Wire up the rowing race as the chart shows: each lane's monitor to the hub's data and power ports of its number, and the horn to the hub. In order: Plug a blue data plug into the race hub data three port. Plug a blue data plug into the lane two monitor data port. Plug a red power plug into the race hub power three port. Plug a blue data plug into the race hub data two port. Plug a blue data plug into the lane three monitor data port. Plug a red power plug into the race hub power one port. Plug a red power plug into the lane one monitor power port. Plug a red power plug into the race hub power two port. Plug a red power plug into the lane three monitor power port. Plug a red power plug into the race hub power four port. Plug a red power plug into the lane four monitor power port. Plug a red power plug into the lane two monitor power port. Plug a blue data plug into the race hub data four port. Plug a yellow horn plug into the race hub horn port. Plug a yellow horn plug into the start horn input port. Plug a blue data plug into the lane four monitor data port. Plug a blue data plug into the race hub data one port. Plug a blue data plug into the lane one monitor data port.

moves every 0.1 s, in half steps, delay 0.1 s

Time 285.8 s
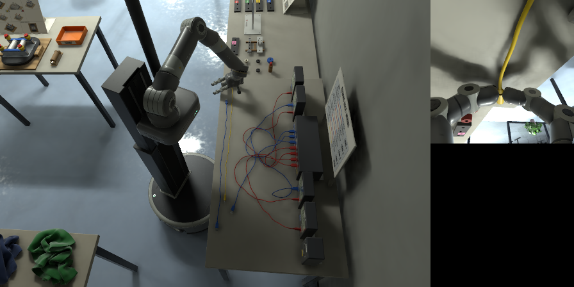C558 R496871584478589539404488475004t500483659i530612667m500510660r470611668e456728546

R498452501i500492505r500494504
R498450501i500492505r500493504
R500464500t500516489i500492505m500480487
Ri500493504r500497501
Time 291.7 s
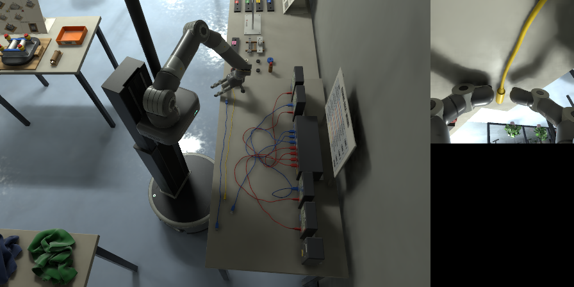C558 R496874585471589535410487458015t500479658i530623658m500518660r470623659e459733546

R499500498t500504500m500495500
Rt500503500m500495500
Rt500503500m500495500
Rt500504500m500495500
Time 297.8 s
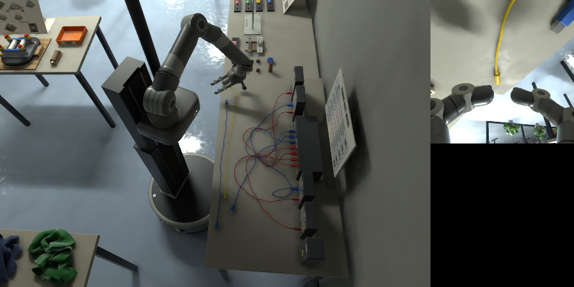C558 R497863581470589534412488454021t500477658i530625657m500521660r470625656e459724544

R491544524500482500500e500550513
R495540518500488500500
R495530509
R498522501
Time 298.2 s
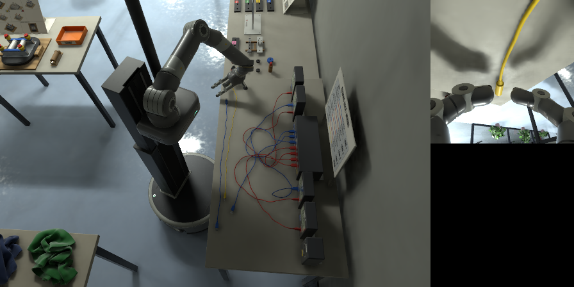C558 R496872585466589531417487446021t500477658i530625657m500521660r470625656e459734546

R499514498
R500508500
hold
hold
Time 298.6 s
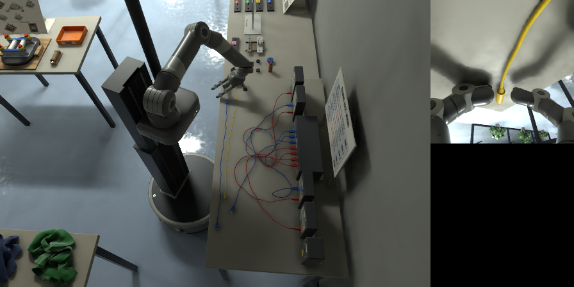C558 R496874585467589531417487446020t500477658i530625657m500521660r470625656e460735546

R499500498500498500500t500504500m500496500
Rm500495500
Rt500504500m500495500
R500500500t500504500m500495500
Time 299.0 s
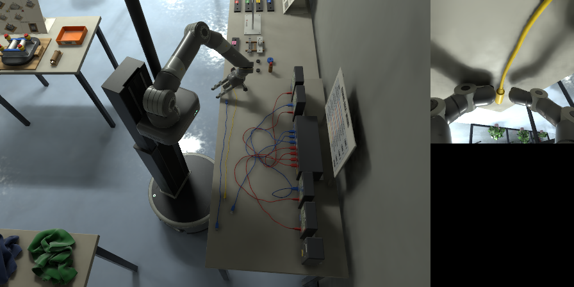C558 R496874585466589531417487446014t500480658i530625657m500518660r470625656e460735546

Rm500495500
Rt500503500m500495500
R500500500t500504500m500495500
Rt500504500m500495500
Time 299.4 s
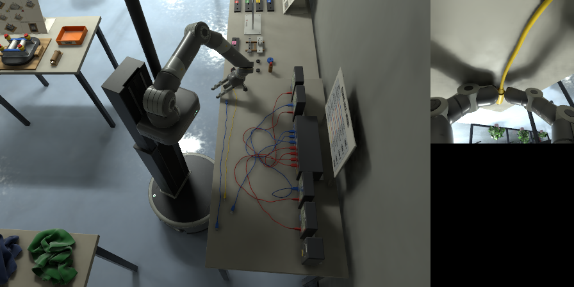C558 R496874585466589531417487446005t500484658i530625657m500512660r470625656e460735546

Rt500500499m500499499
Rt500504497i500497503m500491494r500496503
Rt500509493i500493506m500483488r500493506
Rt500513491i500493506m500478485r500493506
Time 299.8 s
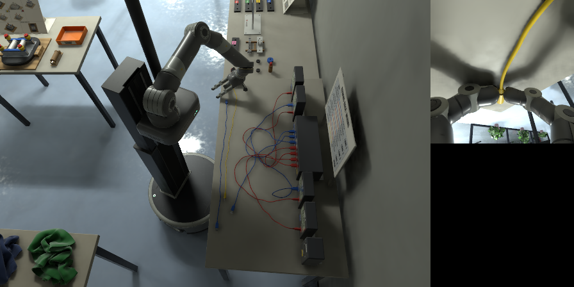C558 R496874585466589531417487446004t500484658i530623659m500511660r470622659e460735546

R500498500i500492506r500492506
R500492500t500514491i500492506m500477485r500492506
R500484500i500492506r500492506
R500470500i500492505r500492505
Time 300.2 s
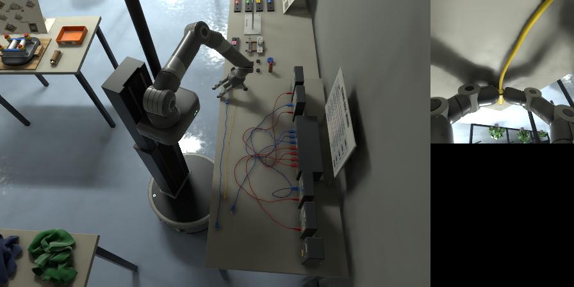C558 R496872585466589531417487446004t500484659i530613666m500511660r470613666e460734546

R499458498t500515490i500492505r500492505
R499450498i500492505r500492505
R500452500i500492505m500478486r500492505
R500470500i500493504r500492504
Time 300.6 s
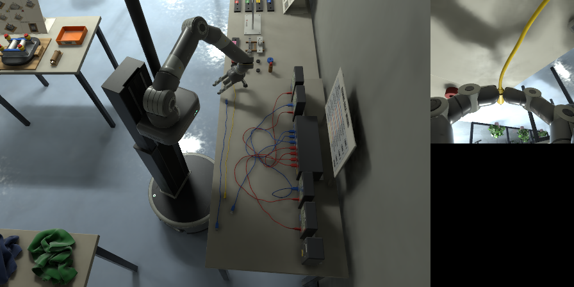C558 R496862585467589531417488446004t500484659i530603672m500511660r470603672e458726545

Rr500493503
R500500500500500500500
Ri500498501r500496502
Ri500509495r500508496
Ri500513492r500513493
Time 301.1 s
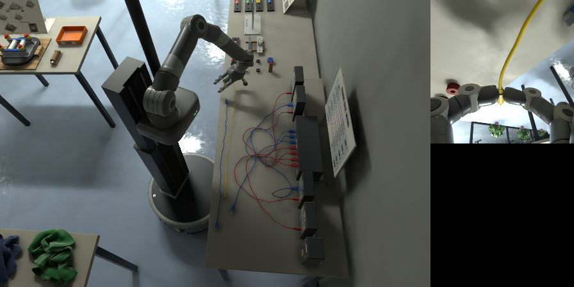C558 R496861585467589531417488446004t500484659i530599675m500511660r470596675e457725545

Ri500513492r500513493
Ri500513491r500513492
Ri500512491r500513491
Ri500511491r500512491
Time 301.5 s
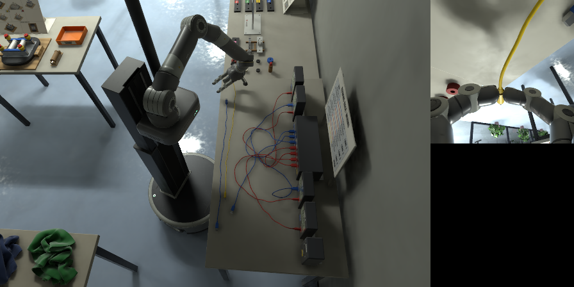C558 R496861585467589531417488446004t500484659i530615665m500511660r470612667e457725545

Ri500509492r500511491
Rr500508493
hold
hold
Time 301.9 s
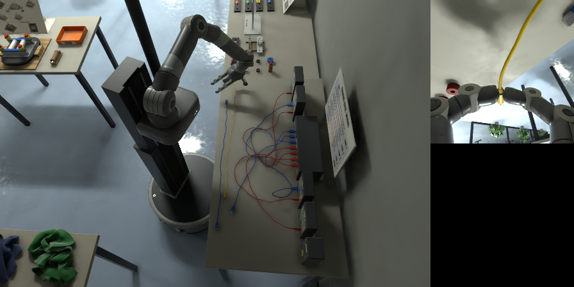C558 R496861585467589531417488446004t500484659i530625657m500511660r470623658e457725545

R520480495500508500500
R541462489500518500500
R559446481499526498500e510466484
R569438477501530497500e510460480
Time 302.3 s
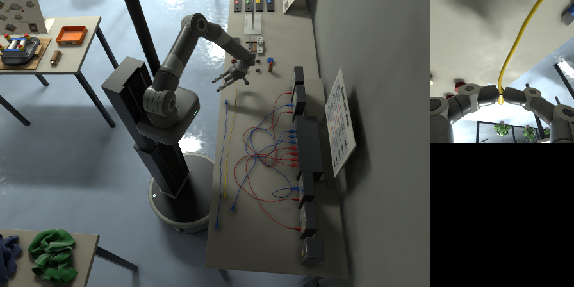C558 R502856583470589534412488454004t500484659i530626656m500511660r470626656e459720542

R572436470502532499500e517458474
R572440461500534500500
R571444453500534500500
R567448446500532500500
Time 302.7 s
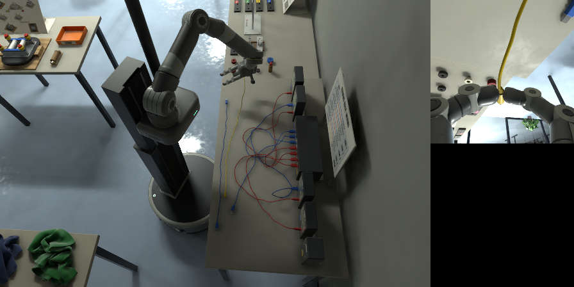C558 R517843577479589540404489475004t500484659i530626656m500511660r470626656e462712538

R565454436499532498500
R562460429499534498500
R556466423499532498500e514474473
R551472416499532498500e513478476
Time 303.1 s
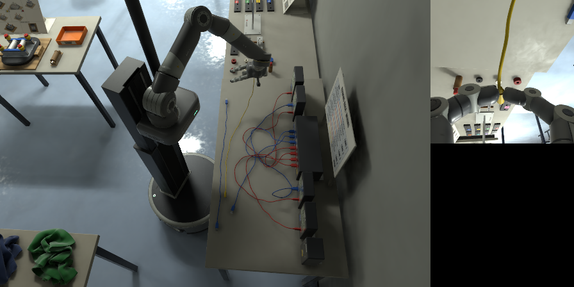C558 R533832561492589544401490504004t500484659i530626656m500511660r470626656e466703529

R544482411500532500500e516480473
R541488408502534499500e518482472
R534494402499534498500
R529498402499532498500
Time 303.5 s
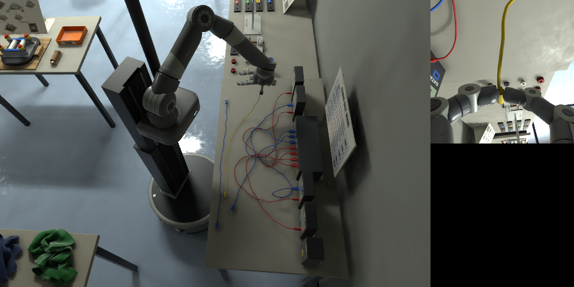C558 R542829543503589545404490526004t500484659i530626656m500511660r470626656e469699525

R525502402499532498500
R521508399497532499500
R517510399497532499500e522500481
R513512401499532498500e524504480
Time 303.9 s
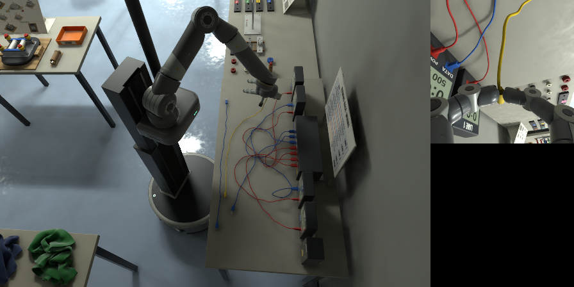C558 R548829521515589542413491549004t500484659i530626656m500511660r470626656e474697518

R513516401499534498500e526506479
R510520400498534501500e529510477
R506522400498532501500e531512477
R504524401499532498500e532514474
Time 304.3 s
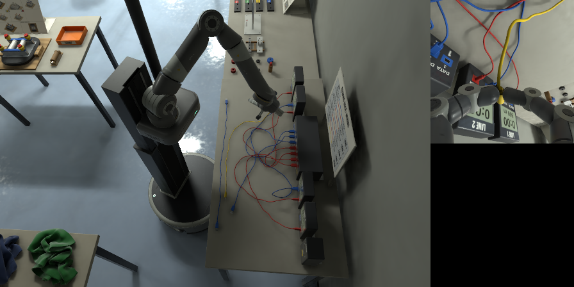C558 R551833498525590536429492570004t500484659i530626656m500511660r470626656e480698513

R502524402499532498500e532516474
R500526402497532499500e534520473
R500528402497534499500e535522470
R500528402497534499500e535524470
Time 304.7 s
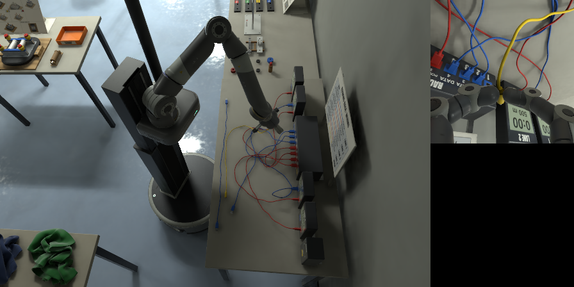C558 R552839473535590527451493587004t500484659i530626656m500511660r470626656e490703505

R496530402497532499500e536528468
R497530404499532498500e535530466
R495532405499532498500e535532466
R495532405497532499500e533532462
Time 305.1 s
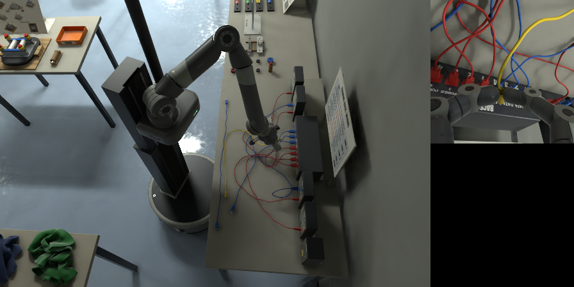C558 R552845454541590518472493596004t500484659i530626656m500511660r470626656e496708499

R495534405498534501500e532534460
R498538406498532501500e533538458
R506542420497526499500e531544463
R514544436497522499500e527548472
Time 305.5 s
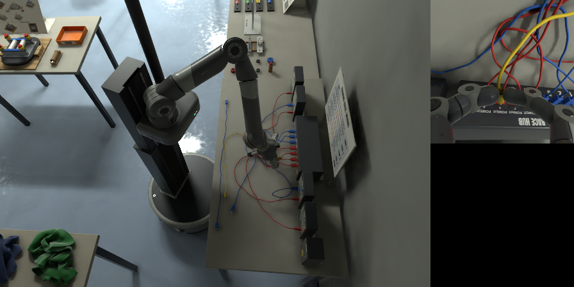C558 R551853432544590507497494600004t500484659i530626656m500511660r470626656e503716489

R518542458498516501500e520542477
R519534475500508500500e515534484
R512518488499504498500
hold
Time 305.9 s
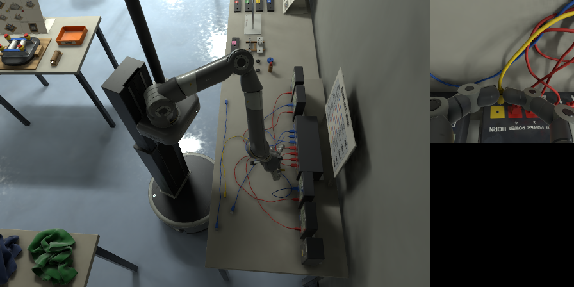C558 R555863421544590501509494599004t500484659i530626656m500511660r470626656e509726483

hold
hold
R519500498
R536500496501500502500
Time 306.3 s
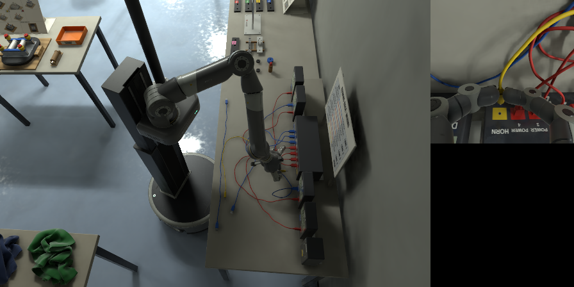C558 R555863421545590500510495599004t500484659i530626656m500511660r470626656e509726484

R539500497
R536500496
R528500498
R521500497
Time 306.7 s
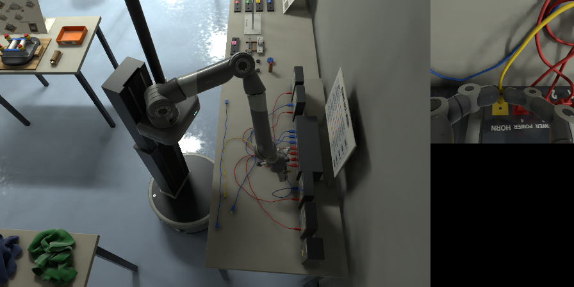C558 R564863421544590501510495599004t500484659i530626656m500511660r470626656e509727481

R516498497
R515498499
R513500499
R511500499
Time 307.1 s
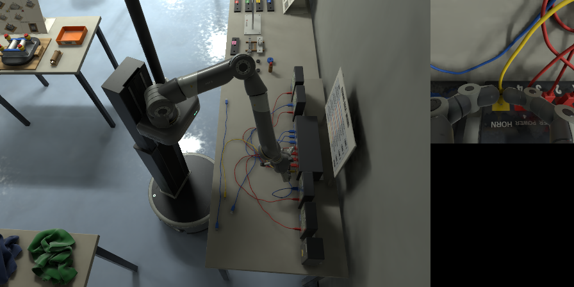C558 R567863420544590501510495599004t500484659i530626656m500511660r470626656e510728480

R509498500
hold
hold
R499500498t500508495m500488494
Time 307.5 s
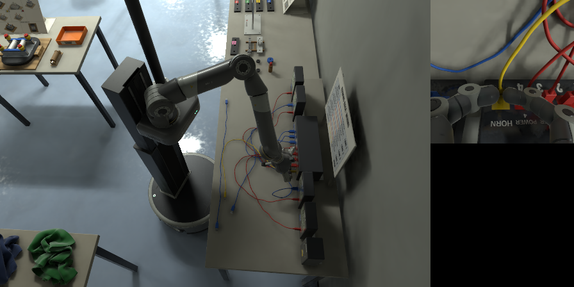C558 R568863420544590501510495599004t500484659i530626656m500511660r470626656e510728480

R494500501499498498500t500501500m500499500
R490502502500492496500t500498500m500501500
R488506503504486494500t500497500m500503500e505510491
R492510502t500495500m500505500
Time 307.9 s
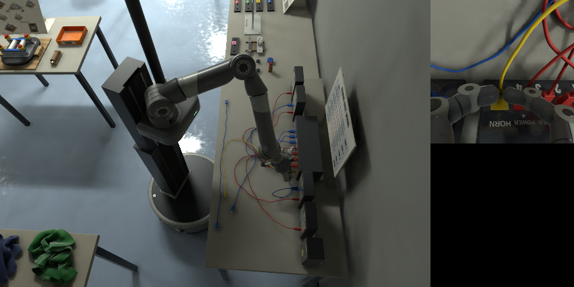C558 R567863421546589503505494600004t500483659i530626656m500511660r470626656e510729479

R497512499501498497500t500496499m500506500r500500501
Rt500498499i500499501m500505500
Rm500505500r500499501
hold
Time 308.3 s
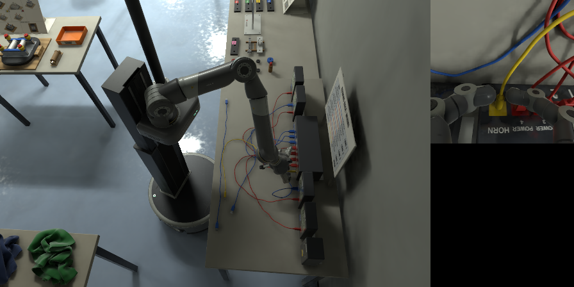C558 R566865421547588505503493600013t500479658i530626656m500516660r470626656e511730478

Rt500501500
R501502502t500506500m500497501
Rm500496501
R501500502m500496501
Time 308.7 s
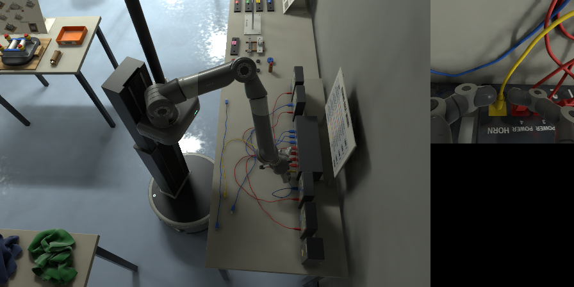C558 R566865421547588505503493600009t500483658i530625656m500515660r470625657e511730478

Rt500504500m500495500
Rt500504500m500495500
R504500500t500504500m500495500
R508498498t500504500m500495500
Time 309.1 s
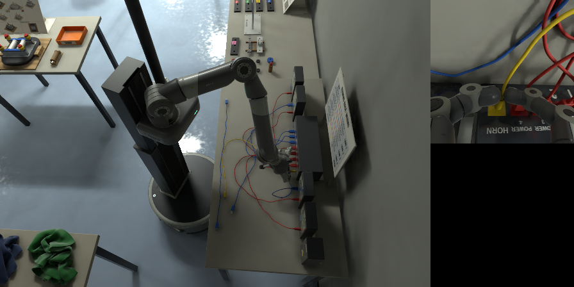C558 R566865421547588505503493600002t500486659i530625656m500511661r470625657e511730479

R513498499t500503498i500499501m500494497r500499501
R517498499t500510493i500494505m500483489r500494505
R522498501500498500500t500516489i500493506m500474482r500493506
R524498500t500518488i500493506m500472480r500492506
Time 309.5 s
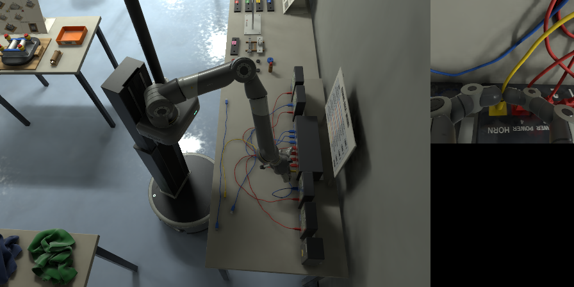C558 R567865421546588505502493600000t500488657i530621660m500509659r470621660e511730478

R526498499i500492506r500492506
R524498500t500515490i500492506m500476484r500492506
R522498501t500513492i500492506m500479487r500492505
Rt500511494i500492505m500482490r500492505
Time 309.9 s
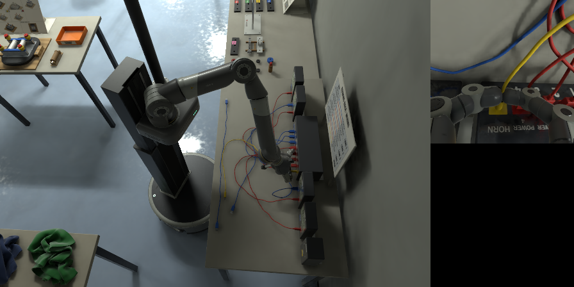C558 R568865421546589505502493600000t500488657i530612667m500509659r470611667e511730477

R516498501t500508495i500493504m500486492r500492505
R508498503t500506497i500497502m500489495r500496503
R507500501t500504498i500501499m500493497r500500501
Rt500503499i500505497m500496499r500504498
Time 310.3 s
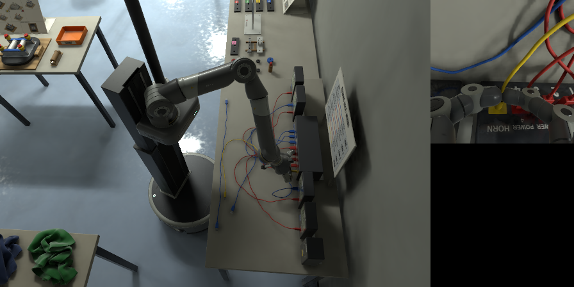C558 R568865421547588506502493600000t500488657i530607670m500509659r470607670e511730477

Ri500506496r500506496
Ri500507495m500495498r500506495
Ri500505496r500506496
R507500501t500502499i500504497m500496498r500504497
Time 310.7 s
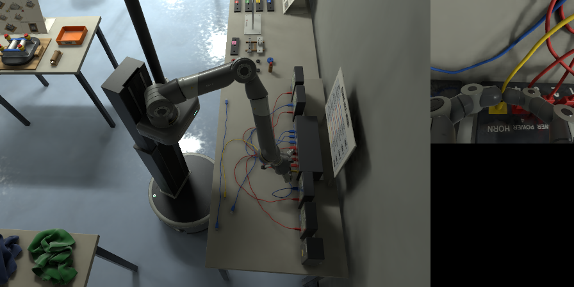C558 R568865421547588505502493600000t500487658i530613666m500509660r470613666e511730477

R505500502t500498499i500505496m500501499r500505496
R504500503t500492500i500508494m500508500r500507494
R501498502t500490500i500509493m500511500r500509493
R494488501t500490501m500511501
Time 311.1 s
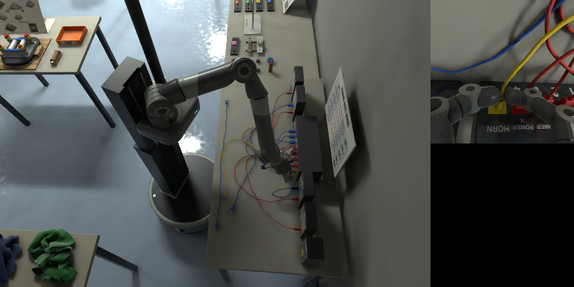C558 R568865421547588505502493600010t500482657i530622659m500515659r470622659e511730478

R478468501500502500500m500509501
R463450502500506500500t500498500m500503500e484452517
R446440499500512500500e477442522
R436448495501520502500m500499500e475444523
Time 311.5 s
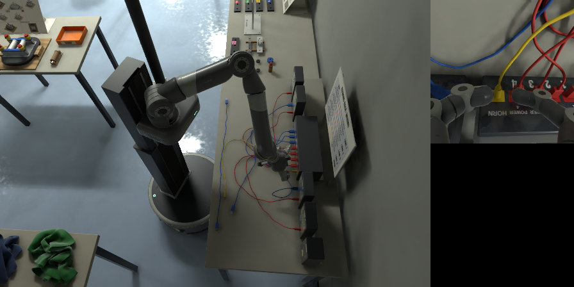C558 R562856421547588504505493600023t500476658i530625657m500522660r470623658e509723480

R435472493503528501500e480460523
R436492490503534501500
R439502489501534502500
R440504491501534502500
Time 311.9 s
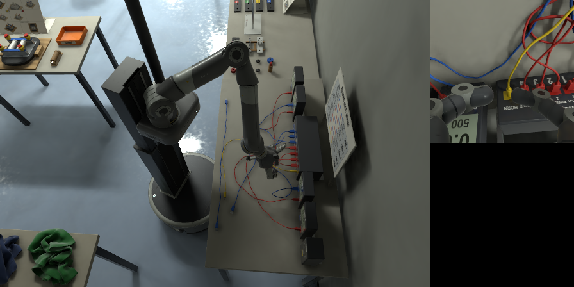C558 R546851419546588493531492595021t500477658i530625657m500521660r470623658e504713485

R440504491501534502500
R442504490500534500500
R442506490500534500500e493500519
R442506490501534502500e495500518
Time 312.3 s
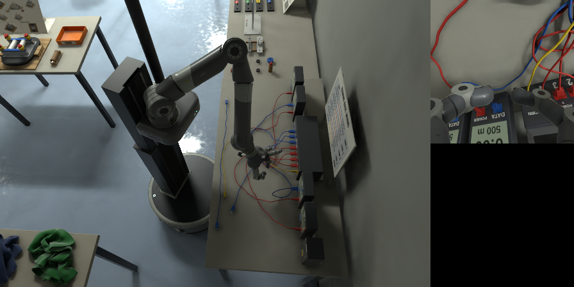C558 R533852416543588481555491583021t500477658i530625657m500521660r470623658e502712488

R440504491501534502500e494500511
R439504489502534499500e496500511
R441504488502534499500
R444504489501534502500
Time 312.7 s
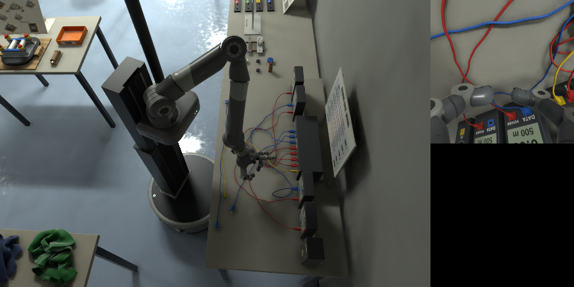C558 R519853414537589472575489565021t500477658i530625657m500521660r470623658e501712490

R444504489501534502500
R442504490500534500500
R442504490500534500500
R442504490500534500500
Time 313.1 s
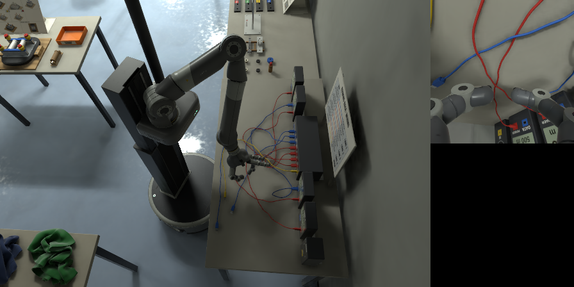C558 R506854411528589464589489543021t500477658i530625657m500521660r470623658e501711491

R441504488502534499500
R443506487502534499500
R445506486501534502500
R448508487501532502500
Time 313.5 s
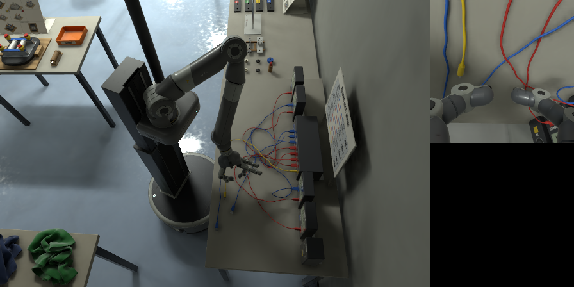C558 R495855409520589459597488521021t500477658i530625657m500521660r470623658e502712489

R451516485502530499500e513520485
R455524484500526500500e517532485
R466530483500518500500e521536479
R478528486500510500500
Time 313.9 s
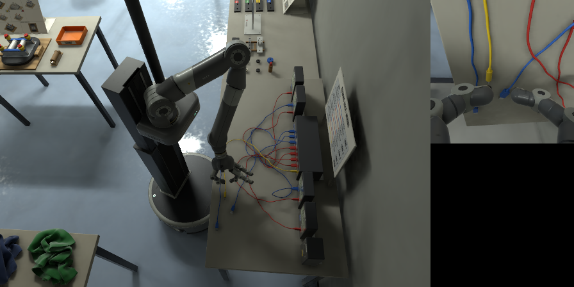C558 R483860405511589456599487499021t500477658i530625657m500521660r470623658e506718484

R490514494
R499502498
R500500500500500500500
hold
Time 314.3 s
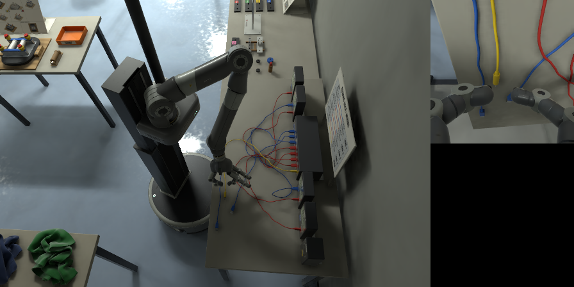C558 R482862404510589456599488497021t500477658i530625657m500521660r470623658e507720483

R500506491
R498524472
R496538462500502500500
R497540466
